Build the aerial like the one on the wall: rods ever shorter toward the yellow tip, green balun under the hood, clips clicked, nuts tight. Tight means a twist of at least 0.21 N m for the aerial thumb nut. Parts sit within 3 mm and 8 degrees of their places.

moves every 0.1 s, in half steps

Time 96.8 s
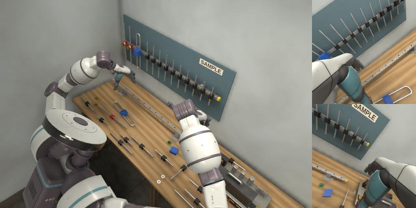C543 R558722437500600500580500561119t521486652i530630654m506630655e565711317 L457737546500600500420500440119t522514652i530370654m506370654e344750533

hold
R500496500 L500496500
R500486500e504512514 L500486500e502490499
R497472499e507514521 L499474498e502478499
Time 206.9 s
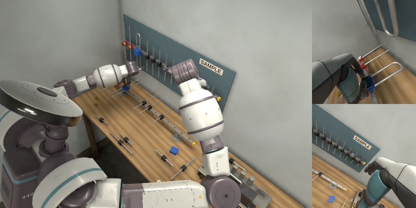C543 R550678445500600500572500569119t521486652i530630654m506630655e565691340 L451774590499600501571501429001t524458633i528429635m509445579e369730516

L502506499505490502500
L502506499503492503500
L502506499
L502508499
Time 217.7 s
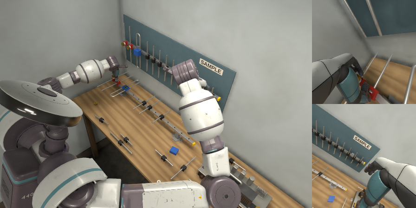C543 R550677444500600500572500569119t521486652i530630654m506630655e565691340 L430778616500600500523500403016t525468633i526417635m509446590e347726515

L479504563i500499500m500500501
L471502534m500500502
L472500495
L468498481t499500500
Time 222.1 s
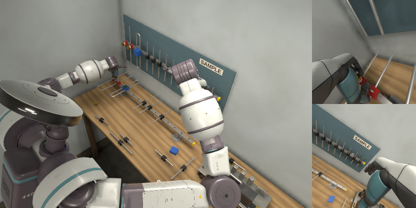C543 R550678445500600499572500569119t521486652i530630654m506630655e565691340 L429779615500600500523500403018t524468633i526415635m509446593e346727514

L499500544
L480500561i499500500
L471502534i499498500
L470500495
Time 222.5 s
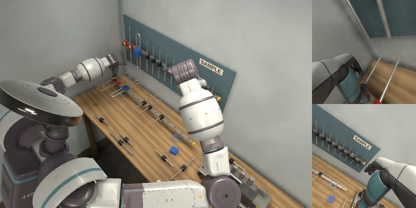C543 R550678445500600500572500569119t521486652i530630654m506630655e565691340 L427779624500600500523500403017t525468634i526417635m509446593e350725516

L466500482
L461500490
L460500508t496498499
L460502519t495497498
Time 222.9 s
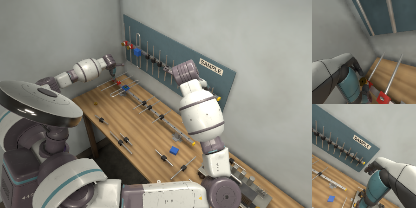C543 R550677444500600500572500569119t521486652i530630654m506630655e565691340 L422778621499600501523501403021t527472636i525416635m509446593e344725514

L462502514t495494497
L473502498t498493496
L500502463t500495497
L522500439t501500500e474494494
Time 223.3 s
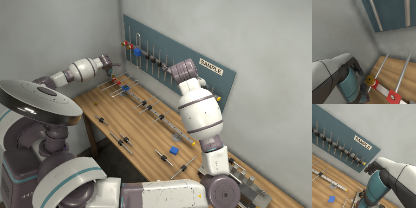C543 R549678446500600500572500569119t521486652i530630654m506630655e565691341 L416779621500600501523501403016t522467632i525416635m509446593e338724513

L530496463t502502501
L529498503
L531502517
L535504511i500503499
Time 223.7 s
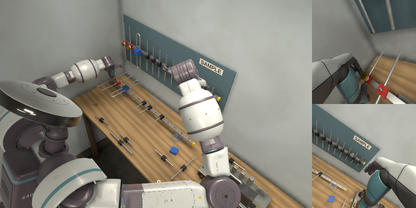C543 R550677445500600500572500569119t521486652i530630654m506630655e565691341 L422778616500600501523501403018t524468633i525413636m509446593e341724514

L536502493
L532498484i501504499
L529498492i501505499
L520500511i501507498
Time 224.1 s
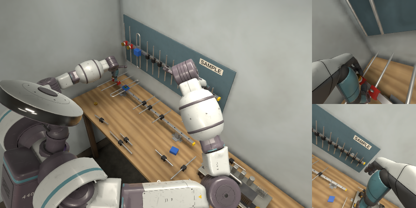C543 R550678445500600499572500569119t521486652i530630654m506630655e565691341 L429779615500600500523500403018t524468633i525413636m509446593e346726514

L498500542i500503499
L480502561i500499500
L472502536
L471500497i500498501
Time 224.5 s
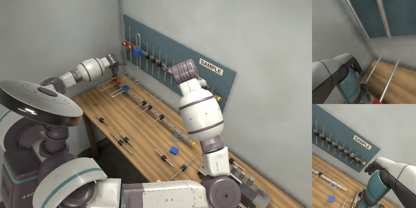C543 R550678445500600500572500569119t521486652i530630654m506630655e565691340 L427779624500600500523500403017t525468633i526417635m509446593e350726516

L466498482
L460498488
L459500506t496498500e471486497
L460502519t495497499
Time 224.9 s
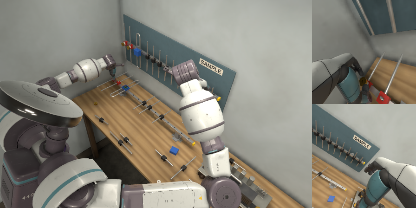C543 R550678444500600500572500569119t521486652i530630654m506630655e565691340 L423778621499600501523501403020t528471635i526416635m509446593e344725514

L465502515t494495498
L472504501t498493496
L499502481t500495497
L518498471t502499500
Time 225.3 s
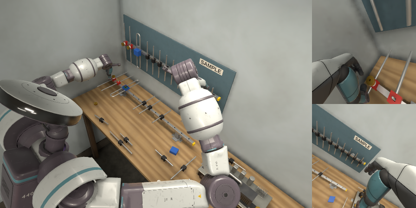C543 R549678446500600499572500569119t521486652i530630654m506630655e565691341 L416779621500600501523501403015t522466632i526416635m509446593e339723513

L517496478t502501501
hold
hold
L499502503
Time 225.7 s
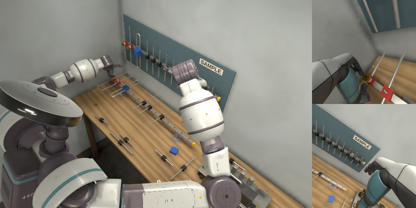C543 R550678445500600500572500569119t521486652i530630654m506630655e565691340 L419779618500600501523501403016t524467633i526416635m509446593e339724513

hold
hold
hold
L502498499
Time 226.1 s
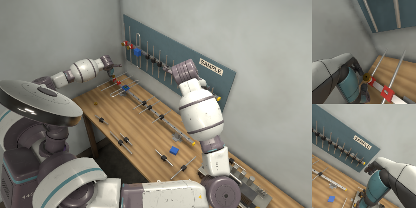C543 R550678445500600500572500569119t521486652i530630654m506630655e565691341 L419779618500600500523501403016t524467633i526416635m509446593e339724513

hold
hold
hold
hold
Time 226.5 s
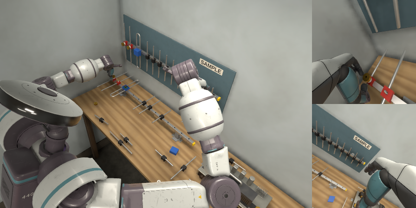C543 R550678445500600500572500569119t521486652i530630654m506630655e565691340 L419779618500600500523500403016t524467633i526416635m509446593e339724513

L500500480
L503500466
L511500485
L520500511
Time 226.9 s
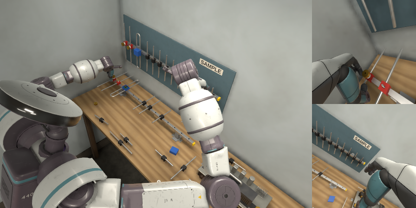C543 R549677445500600500572500569119t521486652i530630654m506630655e565691341 L420778615500600501523501403017t524467633i525415636m509446593e337724513

L531502517498500501500
L538504508i500502499
L538502493
L532502484i500504499
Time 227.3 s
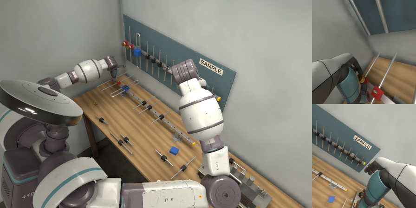C543 R550678445500600499572500569119t521486652i530630654m506630655e565691341 L426779616499600500523500403018t524467633i525412636m509446593e344726514

L527500493i500506499
L520500511i501507498
L498500542e528494510
L482502560i500499500e524488511
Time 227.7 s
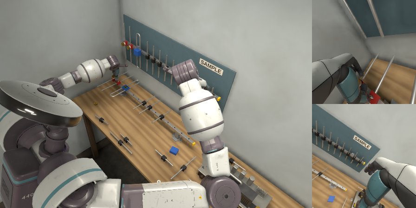C543 R550678445500600500572500569119t521486652i530630654m506630655e565691340 L429779621499600500523500403015t524467633i526418634m509446593e349726515

L472502536e499492503
L472500496
L466496482
L460500488t497500500
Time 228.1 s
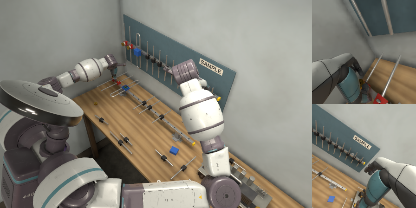C543 R550678445500600500572500569119t521486652i530630654m506630655e565691340 L425779621499600500523500403017t528469634i526416635m509446593e347725515

L457500507
L459502522t495498498
L465502515t495495496
L475502497t498494496
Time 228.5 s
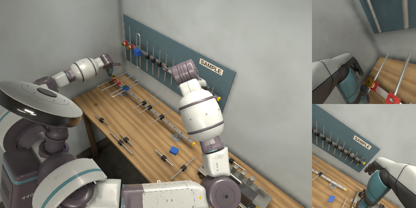C543 R550677445500600500572500569119t521486652i530630654m506630655e565691341 L417778622499600501523501403017t522468633i526416635m509446593e341724514

L501502461
L522500439t502500500
L528496464t502501501
L528498504t502501501
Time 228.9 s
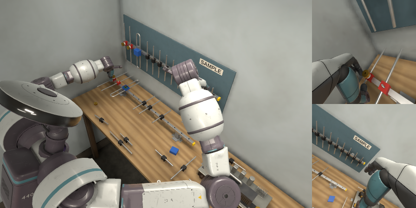C543 R550677444500600500572500569119t521486652i530630654m506630655e565691341 L420778615499600501523501403017t523467633i525415636m509446593e337724513

L531502517e537504510
L537504510e534502509
L537502495
L534500483i500504499
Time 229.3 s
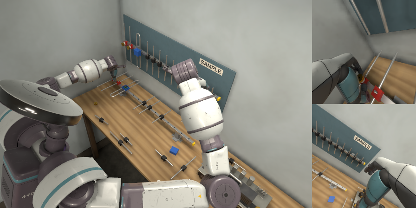C543 R550678446500600499572500569119t521486652i530630654m506630655e565691341 L427779616499600500523500403019t524468633i525412636m509446593e344725514

L528498490i501505499
L522500510i501507498
L499500544
L480502561i500499500
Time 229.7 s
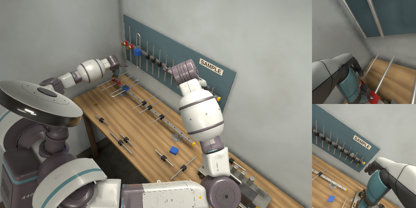C543 R550677445500600500572500569119t521486652i530630654m506630655e565691340 L429779621499600500523500403016t524468633i526418634m509446593e350726515

L471502534
L472502495
L466498482
L461498490
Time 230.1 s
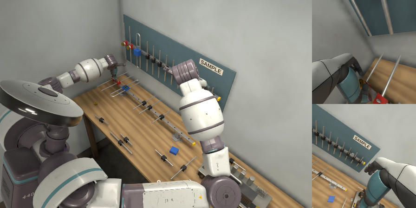C543 R550678445500600500572500569119t521486652i530630654m506630655e565691340 L425779621499600500523500403018t528469634i526416635m509446593e347726515

L460498508t496499499
L460502519t495497498
L461502514t493495497
L462504498t492492496e465484495
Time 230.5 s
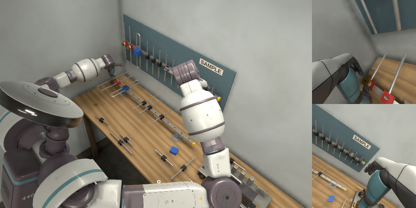C543 R551678444500600500572500569119t521486652i530630654m506630655e565691340 L419778621499600501523501403020t524472635i526416635m509446593e343725514

L483502470t493491495
L515502444t499497498
L531500465t502501501
L531496502t503502502
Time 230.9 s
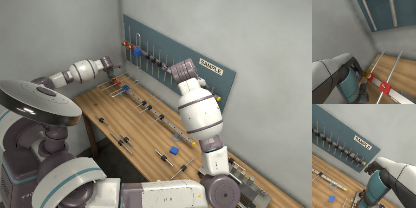C543 R549677445500600500572500569119t521486652i530630654m506630655e565691341 L420779615499600501523501403016t522466632i525415635m509446593e337724513

L533500517
L535502511
L534502494
L529500481i500504499
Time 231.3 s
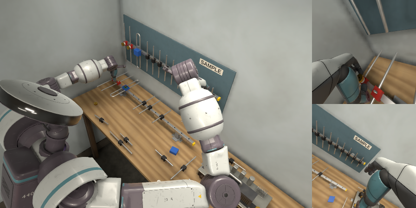C543 R550678446500600499572500569119t521486652i530630654m506630655e565691341 L427779616499600500523500403018t524467633i525412636m509446593e344726514

L521498483i500505499
Li501508499
Li501509498
Li501507498
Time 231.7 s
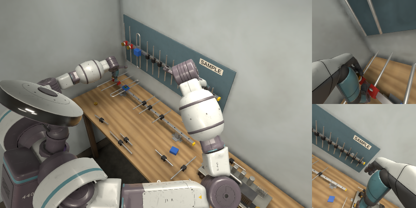C543 R550678445500600500572500569119t521486652i530630654m506630655e565691340 L429779615499600500523500403017t524468633i525414636m509446593e345726514

L497500499
L504500505
L510498513i500506498
L494498522
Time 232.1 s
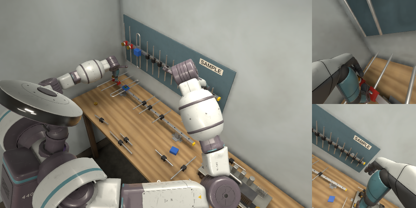C543 R550677445500600500572500569119t521486652i530630654m506630655e565691341 L430779617499600500523500403014t524467634i526420634m509446593e347727515

L473500524i499498501
L462502514i499496501
L467500499i499496501
L479498496
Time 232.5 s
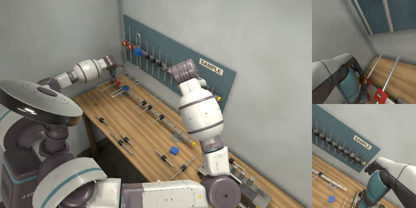C543 R550678445500600500572500569119t521486652i530630654m506630655e565691340 L424779619499600500523500403016t524467633i526417635m509446593e344726514

Li500499500
hold
hold
hold
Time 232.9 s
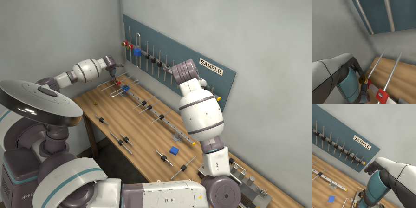C543 R550678445500600500572500569119t521486652i530630654m506630655e565691340 L423779619499600500523500403016t524467634i526416635m509446593e343726514

hold
L497500499
L497502499e496494502
hold
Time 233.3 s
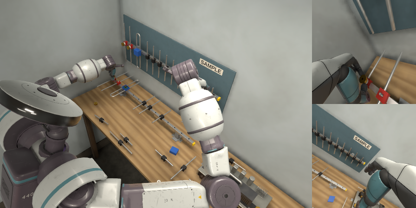C543 R550678445500600500572500569119t521486652i530630654m506630655e565691340 L422779619499600500523500403016t524467634i526416635m509446593e343725514

hold
hold
Lt500498500i500502500
L503498501t500495500i500505500
hold
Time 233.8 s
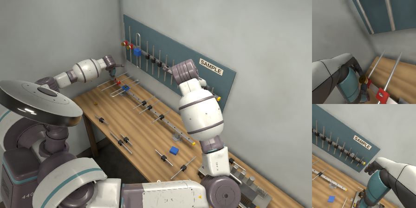C543 R550677445500600500572500569119t521486652i530630654m506630655e565691341 L423779619499600500523500403013t524466634i526419635m509446593e343725514

Lt500501499i500505500
Lt501502499i500502500
Lt502491496i502509496m500500498
L500500500t503479491i504518490m500501496
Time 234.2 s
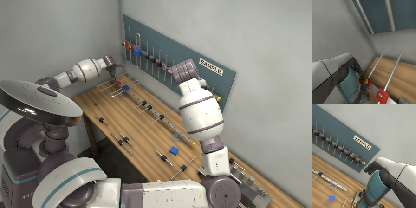C543 R550678445500600500572500569119t521486652i530630654m506630655e565691341 L423779619499600500523500403011t524466633i526422635m509446593e343725514

Lt503471486i505524485
L500498500500502500500t503473487i504523486m500500496
L500498500500514500500t503472487i504525486m500500496
L501496502500528500500m500500496
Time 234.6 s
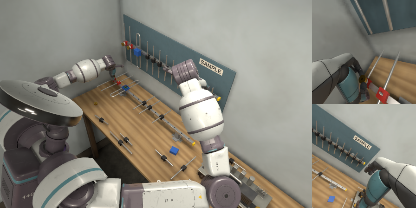C543 R550678445500600500572500569119t521486652i530630654m506630655e565691341 L423779619499600500519500402008t524463632i527423634m509446587e342725514

L499498503500534500500m500500496
L499498503499534498500m500500496
L499498503499526498500
L501498502500518500500m500500497
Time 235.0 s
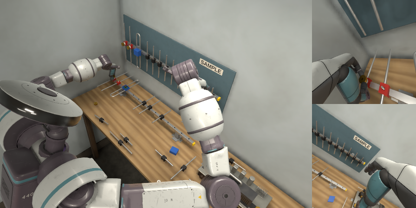C543 R550677445500600500572500569119t521486652i530630654m506630655e565691340 L423779619499600500496500400008t525463633i526423635m509446582e337723513

L501498502500514500500
L500498500499512498500m500499498
L500498500499512498500
L501500502500514500500i505525484m500498498
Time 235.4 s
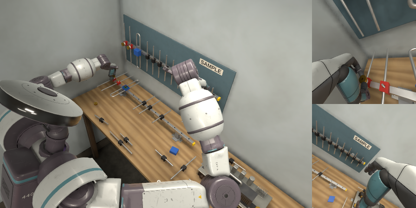C543 R550678445500600500572500569119t521486652i530630654m506630655e565691341 L423779619499600501488501401009t525463633i526423635m509445580e335722513

L501498502500514500500
L501498502500512500500
L501500502500512500500
L501498502500514500500
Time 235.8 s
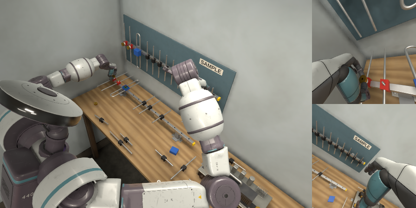C543 R550677445500600500572500569119t521486652i530630654m506630655e565691341 L423779619499600501480501402009t526463633i528423635m509444578e334722512

L501498502499514498500
L501498502499512498500
L503498501498512501500
L503498501498514501500
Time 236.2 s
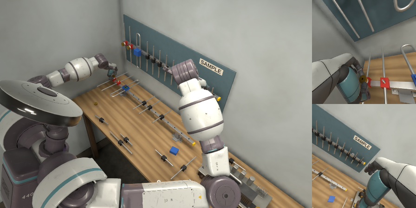C543 R550677445500600500572500569119t521486652i530630654m506630655e565691340 L423779619499600501472500404009t526463633i528423635m509444578e334721512

L503498501500514500500
L503498501500514500500
L503498501500514500500e496490502
L503498501499514498500
